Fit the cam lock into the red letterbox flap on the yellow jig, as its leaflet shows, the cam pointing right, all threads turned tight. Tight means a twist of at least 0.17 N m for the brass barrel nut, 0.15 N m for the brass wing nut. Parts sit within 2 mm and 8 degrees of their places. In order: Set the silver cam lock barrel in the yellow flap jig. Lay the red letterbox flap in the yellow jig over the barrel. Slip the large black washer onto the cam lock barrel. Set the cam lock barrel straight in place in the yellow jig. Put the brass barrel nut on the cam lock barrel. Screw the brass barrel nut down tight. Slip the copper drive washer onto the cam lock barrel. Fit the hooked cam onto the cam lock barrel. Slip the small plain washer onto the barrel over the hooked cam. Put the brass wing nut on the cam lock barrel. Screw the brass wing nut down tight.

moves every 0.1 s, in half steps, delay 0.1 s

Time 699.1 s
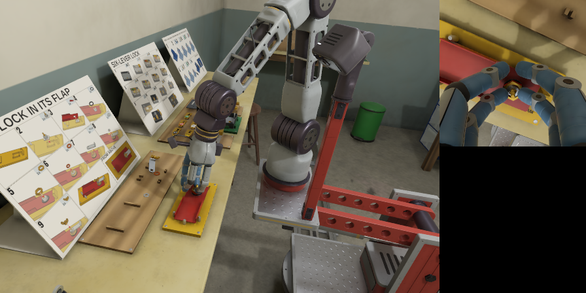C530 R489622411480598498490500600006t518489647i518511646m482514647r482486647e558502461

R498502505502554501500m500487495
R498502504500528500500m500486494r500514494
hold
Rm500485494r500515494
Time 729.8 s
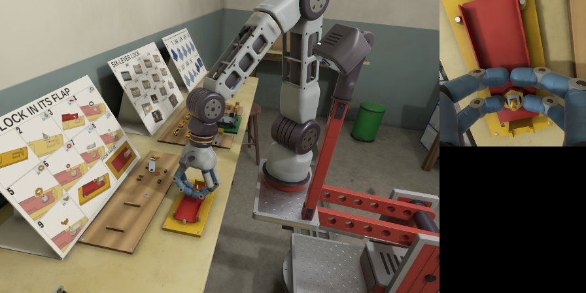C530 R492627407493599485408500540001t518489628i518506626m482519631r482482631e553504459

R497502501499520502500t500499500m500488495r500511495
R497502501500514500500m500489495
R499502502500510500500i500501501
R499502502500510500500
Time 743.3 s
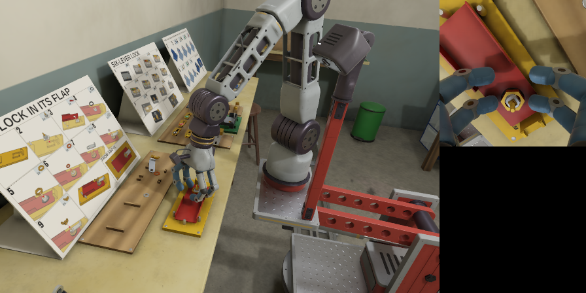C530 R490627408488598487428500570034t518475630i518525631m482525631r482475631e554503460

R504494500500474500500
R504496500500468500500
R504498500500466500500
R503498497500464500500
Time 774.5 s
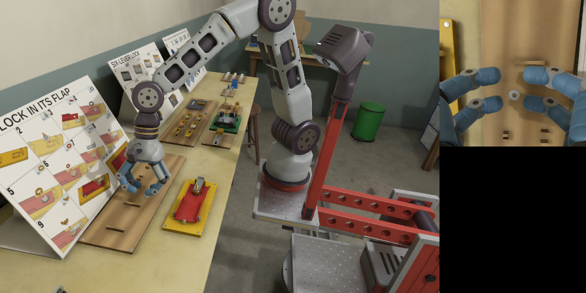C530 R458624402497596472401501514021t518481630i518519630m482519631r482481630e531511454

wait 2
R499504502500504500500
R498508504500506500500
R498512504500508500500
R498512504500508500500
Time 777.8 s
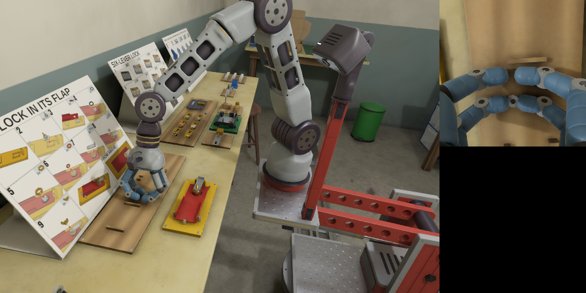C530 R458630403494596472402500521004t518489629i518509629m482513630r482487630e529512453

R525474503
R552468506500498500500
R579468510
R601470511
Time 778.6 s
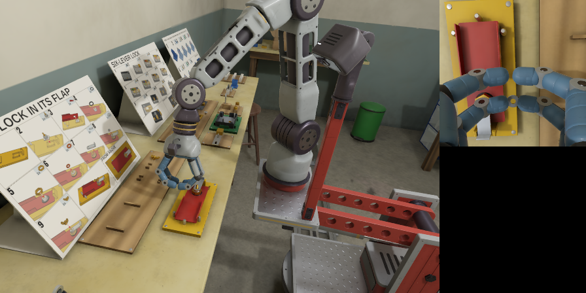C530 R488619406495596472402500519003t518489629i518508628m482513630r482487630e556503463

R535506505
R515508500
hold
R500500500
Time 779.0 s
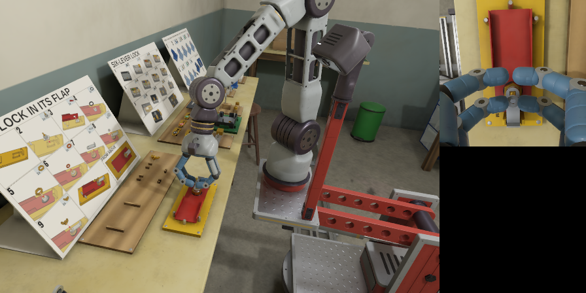C530 R493620407495596473402500518003t518489629i518508628m482513630r482487630e558502465

hold
hold
R500502500498500499500
R499502497496500500500
R499506497495500502500
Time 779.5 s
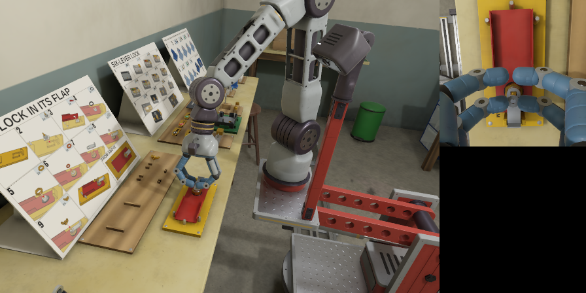C530 R493620407495596472402501518003t518489629i518508628m482513630r482487630e558502465

R499508497
R500512500
R500512500
R500512500
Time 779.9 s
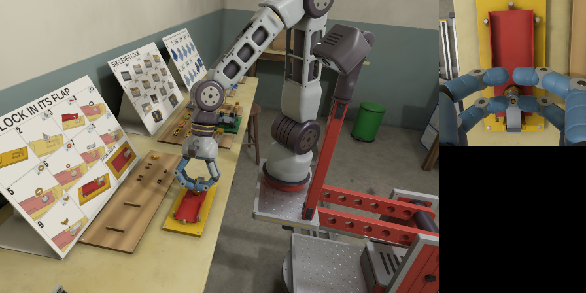C530 R493623406495595470402500518003t518489629i518508628m482513630r482487630e557502464

R500512500
R500510500
R500508500
hold
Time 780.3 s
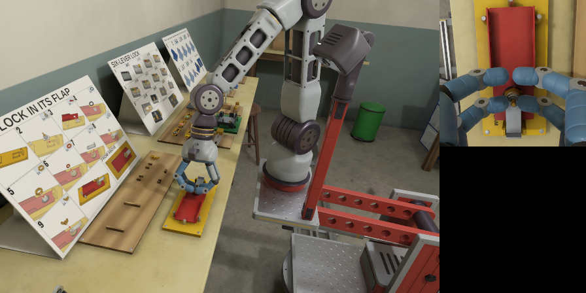C530 R492624406495595470402500518003t518489629i518508628m482513630r482487630e556503463

R500500500
hold
hold
hold
hold
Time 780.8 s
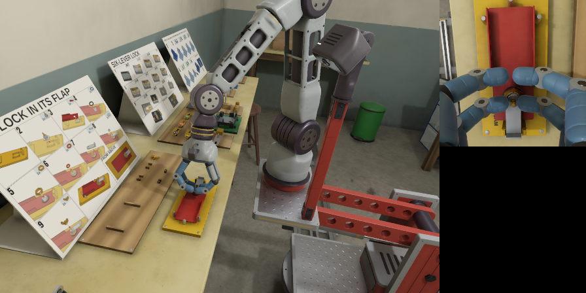C530 R493624406495595470402500518003t518489629i518508628m482513630r482487630e556503463

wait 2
Rt500498501i500502501m500497499r500503499
Rt500495502i500507502m500502500r500498500
Rt500493502i500510502m500505500r500495500
Rm500506500r500494500
Rr500496501
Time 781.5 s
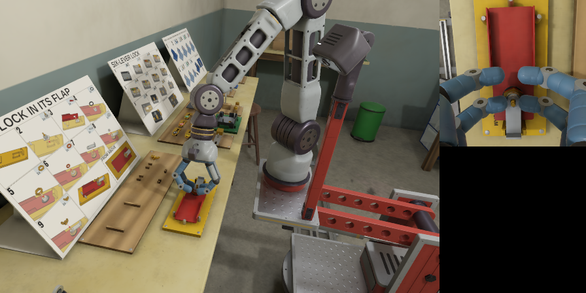C530 R493624406495595470402500518017t518483631i518516630m482516630r482484630e556503463

Rm500502500
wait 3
R500498500
R496484505500496500500
R490472513500488500500
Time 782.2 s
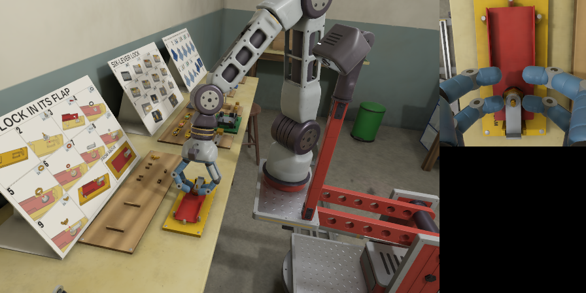C530 R493624406495595470402500518020t518482631i518518630m482518630r482482631e556502464

R472476538498468499500
R455488561498446499500
R442500579498430499500
R437504585497422501500
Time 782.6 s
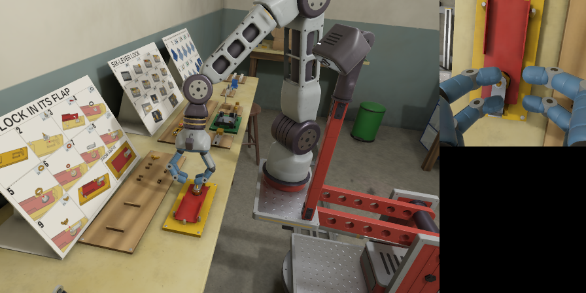C530 R485620417505595469401500484020t518482631i518518630m482518630r482482631e551503465

R433508588498420499500
R433508588498420499500
R434508586500420500500
R437508585500420500500
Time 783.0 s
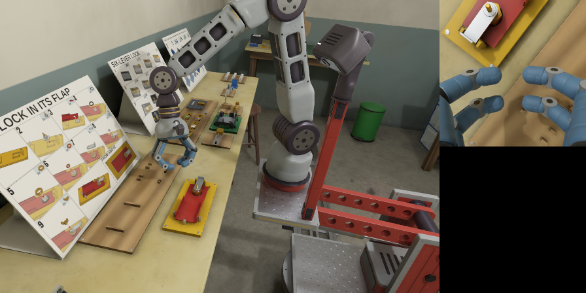C530 R472621436522594474424500435020t518482631i518518630m482518630r482482631e534508467

R442506579500426500500
R449506569501436498500
R462504549501452498500
R474504532501468498500
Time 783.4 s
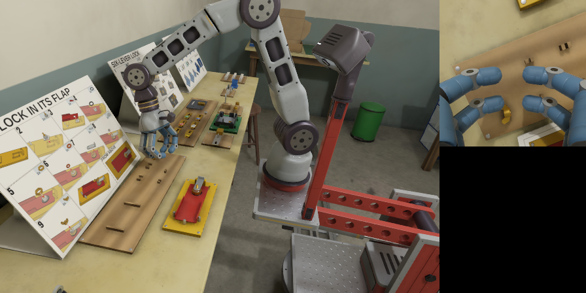C530 R463622449531594485457500410020t518482631i518518630m482518630r482482631e522514468

R489502515502484501500
hold
R500500500
hold
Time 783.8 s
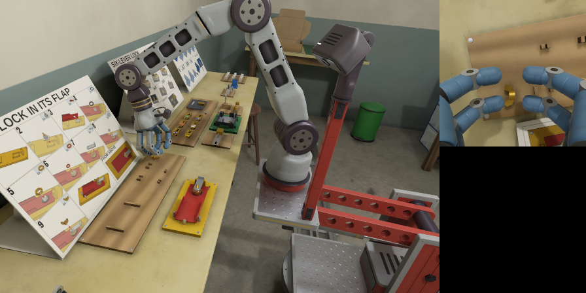C530 R460622452532594489467500406020t518482631i518518630m482518630r482482631e520515468

R500500500
R500502500
R502506501
R501510503
R501512503
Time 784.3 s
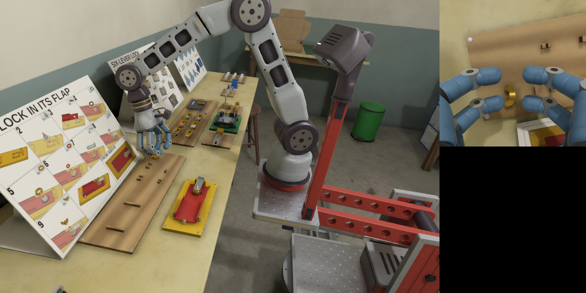C530 R460623452532594489467500406020t518482631i518518630m482518630r482482631e520515468

R499512502
R500512500
R500512500
R500512500
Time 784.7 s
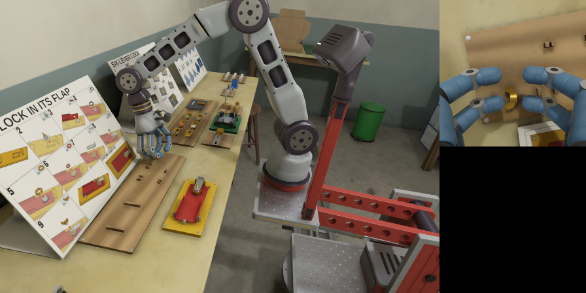C530 R460626452533594489467500406020t518482631i518518630m482518630r482482631e519516468

R500510500
R500510500
R500508500
R500506500
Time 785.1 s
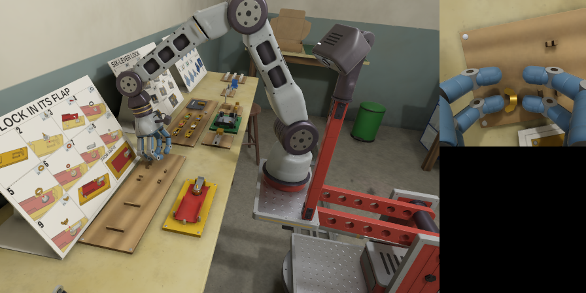C530 R460628452532594489467500406020t518482631i518518630m482518630r482482631e518516468

hold
hold
hold
R500500500498498499500t500504500i500497500m500498500r500503499
R500500500499498497500t500506499i500495500m500495500r500506499
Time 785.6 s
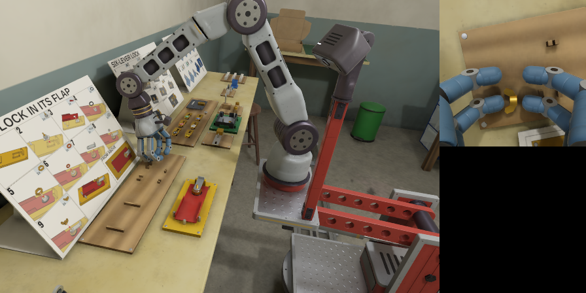C530 R460628452533594489467500406019t518482631i518518630m482518630r482482631e518516468

Rt500506500
Ri500495500m500495500r500505500
Rt500502500i500495500m500495500r500505500
Rt500503500i500495500m500495500
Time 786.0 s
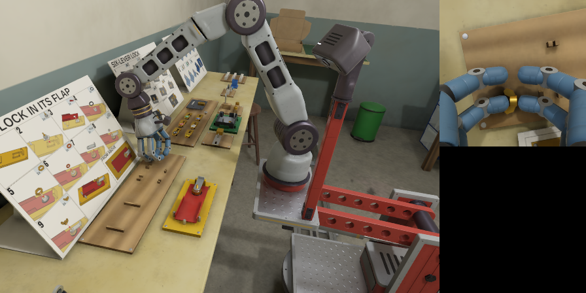C530 R460628452534593489467500405007t518488631i518512630m482512630r482489630e517517468

Rt500503500i500495500m500495500r500502500
Rt500504500i500495500m500501500r500499500
Rt500504500i500495500
Rt500504500
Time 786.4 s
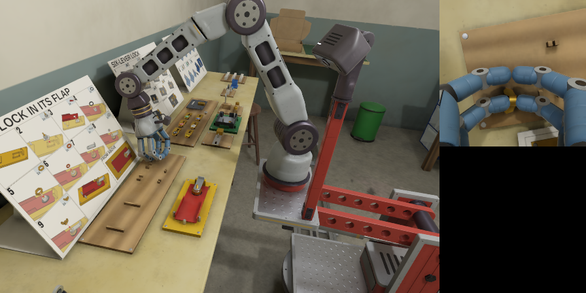C530 R460628452534594489467500405000t518492631i518506631m482512631r482488631e517517468

Rt500500499i500499499m500497499r500503499
Rt500500498i500497497m500495498r500504498
Rt500501498i500496497m500494498r500505498
hold
R499496502i500497499
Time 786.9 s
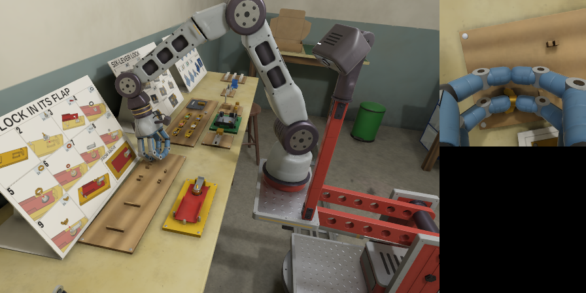C530 R460628452534594489467500405000t518492630i518505630m482510630r482490630e517517468

R499494502
R500488500
R500484500
R500482500
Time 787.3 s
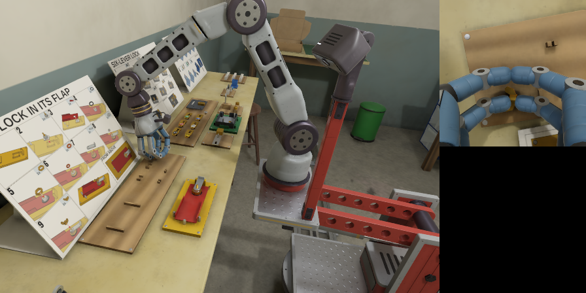C530 R460625453533594489467500405000t518492630i518505630m482510631r482490631e518516468

R500484500
R500488500
R500492500
hold
